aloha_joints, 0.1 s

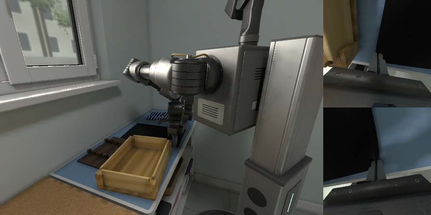R joints 98 -2 -126 108 -50 -11 -21, 434 -20 17, 11 9 -99, 61 -79 0, 4. L joints 94 8 -128 138 -60 -24 69, 301 144 17, 0 0 -100, 61 -79 0, 4. Torso joints 705. Base. Camera -296 565 456, 83 -48 -29, -50 -86 -2
[1.635, 0.141, -2.240, 2.400, -1.042, -0.427, 1.206, 0.03, 1.703, -0.028, -2.202, 1.893, -0.872, -0.196, -0.373, 0.03, 0.705, 0.000, 0.000, 0.000]

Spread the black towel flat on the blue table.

[1.626, 0.128, -2.243, 2.402, -1.044, -0.435, 1.221, 0.00, 1.699, -0.027, -2.206, 1.897, -0.876, -0.199, -0.369, 0.00, 0.705, 0.000, 0.000, 0.000]
